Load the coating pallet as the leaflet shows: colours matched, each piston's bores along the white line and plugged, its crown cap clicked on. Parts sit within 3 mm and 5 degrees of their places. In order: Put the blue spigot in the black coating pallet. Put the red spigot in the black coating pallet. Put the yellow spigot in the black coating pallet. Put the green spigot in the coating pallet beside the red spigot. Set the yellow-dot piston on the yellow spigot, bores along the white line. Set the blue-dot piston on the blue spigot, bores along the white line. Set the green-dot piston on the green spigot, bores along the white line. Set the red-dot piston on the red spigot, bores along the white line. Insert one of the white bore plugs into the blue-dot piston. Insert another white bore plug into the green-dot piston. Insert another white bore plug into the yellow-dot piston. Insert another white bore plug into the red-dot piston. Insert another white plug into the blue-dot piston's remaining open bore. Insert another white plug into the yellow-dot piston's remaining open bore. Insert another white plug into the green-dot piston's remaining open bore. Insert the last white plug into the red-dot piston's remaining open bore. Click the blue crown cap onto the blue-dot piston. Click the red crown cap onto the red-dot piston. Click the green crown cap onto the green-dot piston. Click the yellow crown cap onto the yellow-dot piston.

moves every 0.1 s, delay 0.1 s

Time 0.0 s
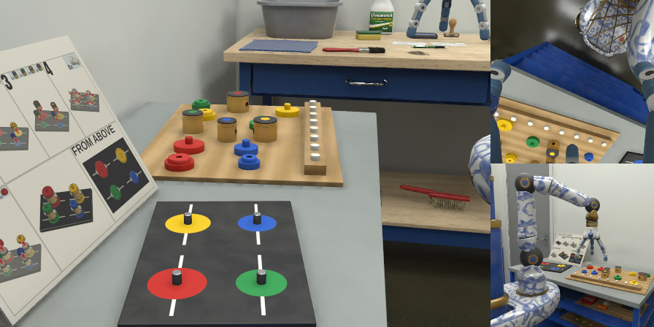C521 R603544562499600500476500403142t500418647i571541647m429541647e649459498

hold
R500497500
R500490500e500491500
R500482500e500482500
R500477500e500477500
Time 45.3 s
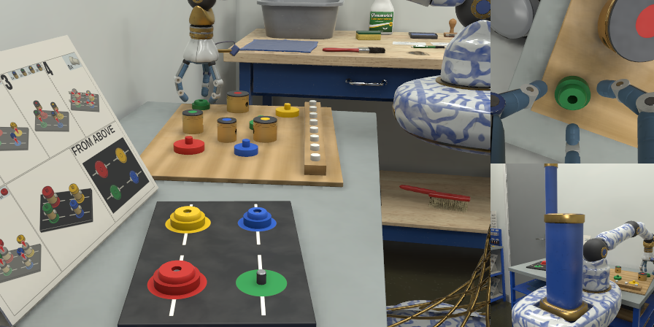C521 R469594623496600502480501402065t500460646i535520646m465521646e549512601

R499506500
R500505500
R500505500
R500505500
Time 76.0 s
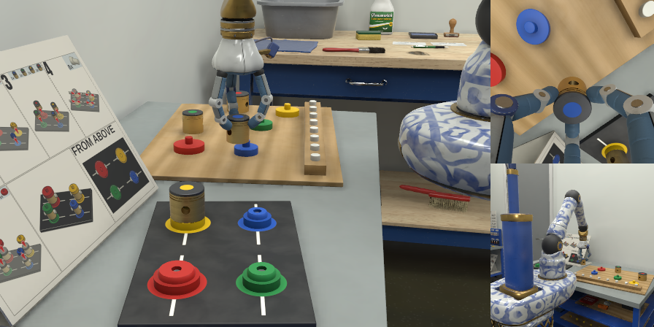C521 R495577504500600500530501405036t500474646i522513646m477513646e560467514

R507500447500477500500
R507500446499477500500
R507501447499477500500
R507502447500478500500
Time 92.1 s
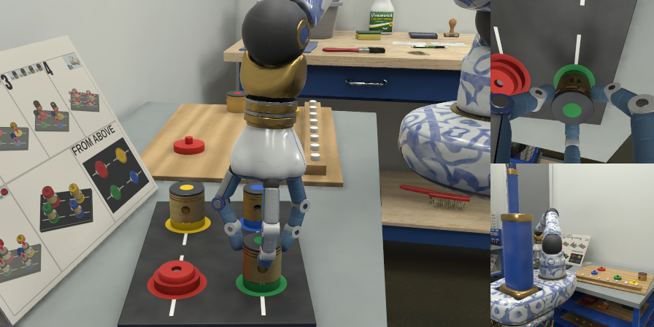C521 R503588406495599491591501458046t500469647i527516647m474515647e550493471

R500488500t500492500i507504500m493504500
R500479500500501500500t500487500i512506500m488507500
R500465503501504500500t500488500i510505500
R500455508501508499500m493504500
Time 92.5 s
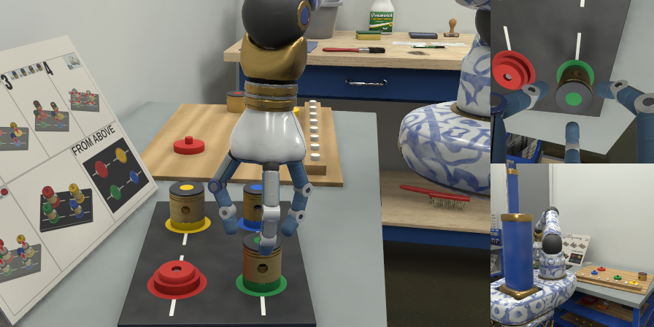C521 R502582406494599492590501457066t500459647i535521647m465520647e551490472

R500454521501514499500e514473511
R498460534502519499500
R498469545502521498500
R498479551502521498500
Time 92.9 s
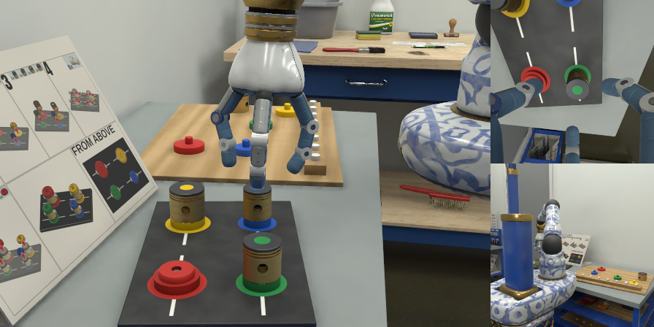C521 R502564416494600494579502438075t500454647i539523647m461523647e557479477

R497486556502520499500
R498490558502519499500
R498493559502519499500
R498495559502519499500
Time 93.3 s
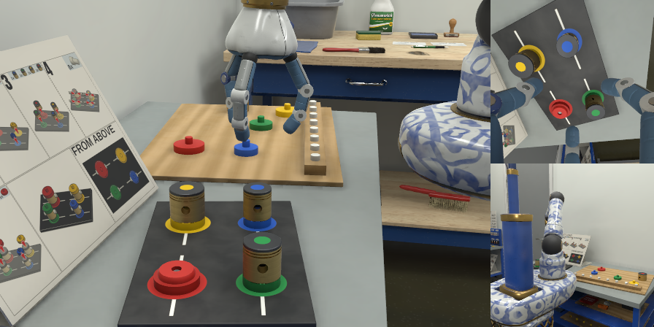C521 R501558439494600498558502419075t500454647i539523647m461523647e563469488

R497496560502519499500
R497497560502518499500
R497498561502517499500
R498499560502517500500
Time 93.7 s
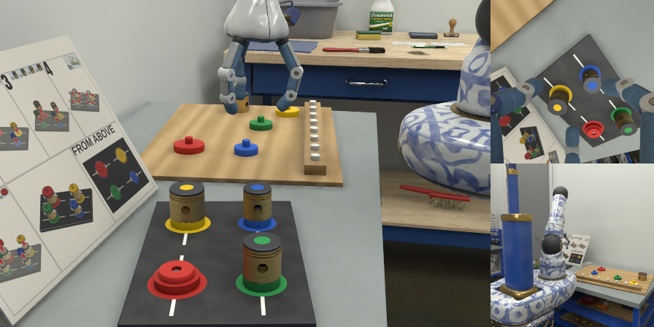C521 R500557464494600501534503406075t500454647i539523647m461523647e569462498

R498500560502517500500
R498500561502517500500
R497501561502517500500
R497502560502516501500
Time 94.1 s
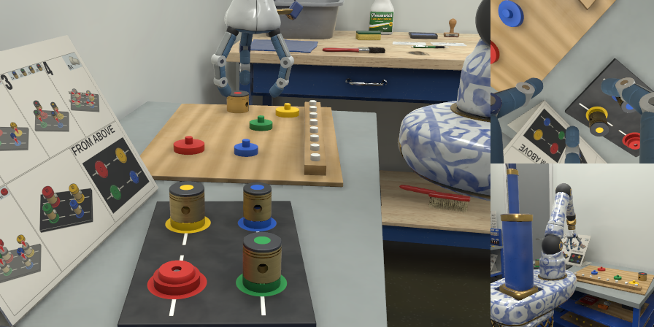C521 R499557490495600504510505401075t500454647i539523647m461523647e573459506

R498503561502516501500
R498503560502515501500
R497503561502515501500
R497504561501516501500
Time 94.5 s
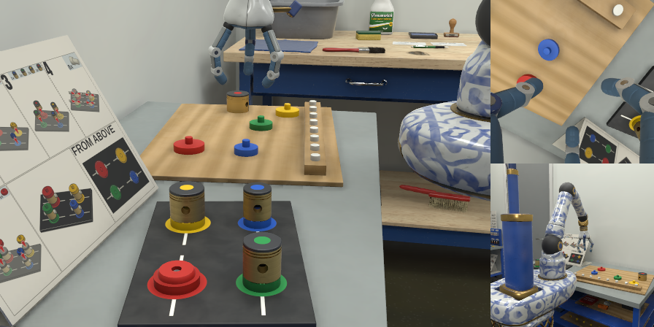C521 R498558515495600507487507401075t500454647i539523647m461523647e574458512

R497505561501516501500
R498505561502515502500
R498505561502515502500
R498506561502515502500
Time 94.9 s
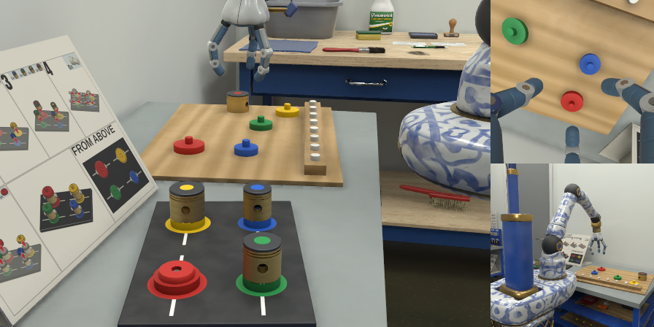C521 R497560541495599510466507406075t500454647i539523647m461523647e571460519

R497507562502515502500
R497508561502514502500e486513518
R497510561502514502500
R497511561501514502500
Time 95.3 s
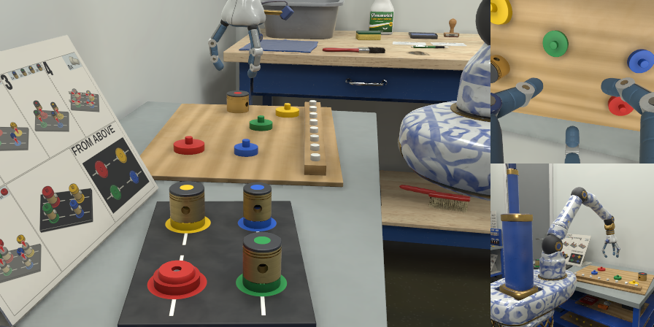C521 R496563567495599513446508416075t500454647i539523647m461523647e566465528

R497512561501514503500
R497513561502514503500
R498516560502514503500
R497519558502513503500
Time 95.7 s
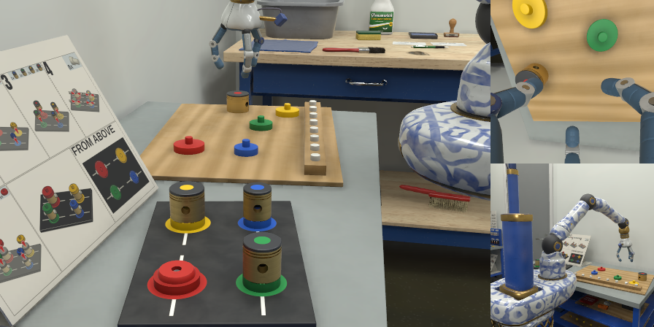C521 R494568593495599515430507429075t500454647i539523647m461523647e560474539

R498523554502512503500
R498526546502511502500
R498527531501509502500
R498524516501505502500
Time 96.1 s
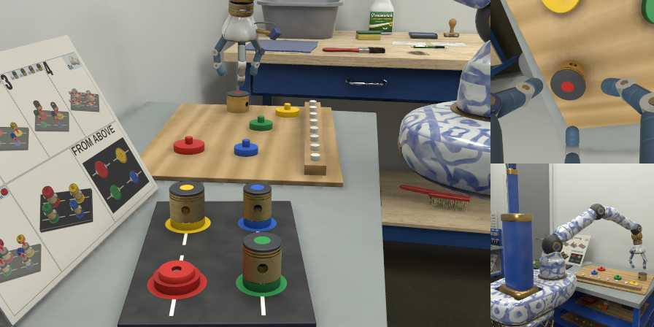C521 R494578614496598517419506442075t500454647i539523647m461523647e555488551

R499514506501502502500
R500505501501501501500
hold
hold
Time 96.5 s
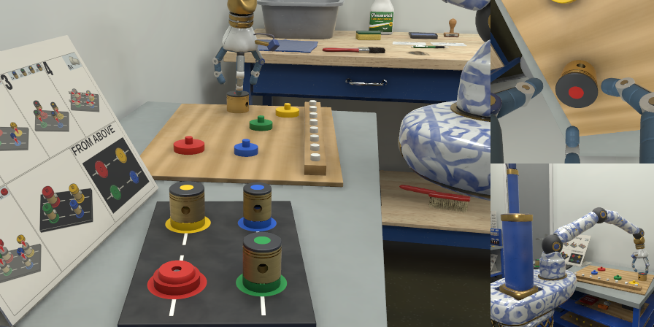C521 R493584617494598518416505445075t500454647i539523647m461523647e553493555

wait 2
R499500499
R499502499
R500505499
R500506499
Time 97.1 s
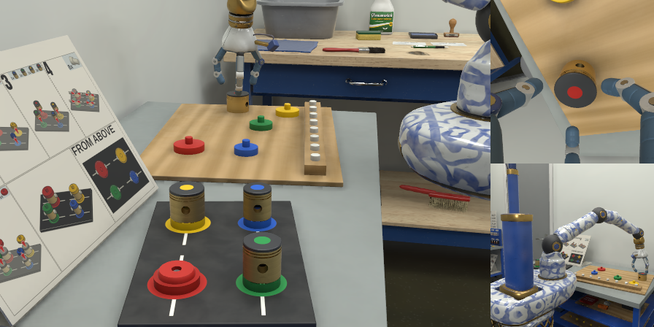C521 R493584617494598518417505445075t500454647i539523647m461523647e553493554

R500505499
R500505500
R500506500
R500506500
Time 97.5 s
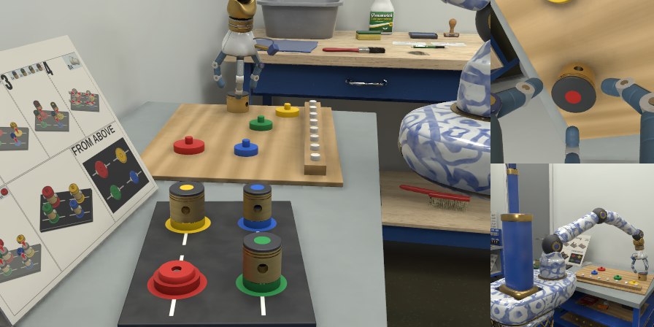C521 R493586616494598518417505445075t500454647i539523647m461523647e553494554

R500505500
R500505500
R500505500
R500506500
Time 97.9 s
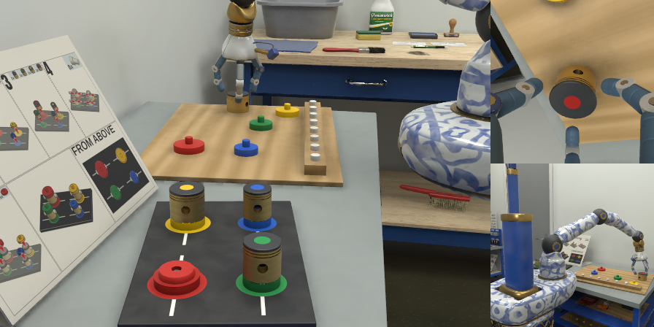C521 R493589617494598518417505445075t500454647i539523647m461523647e552495555

R500506500
R500505500
R500504500
hold
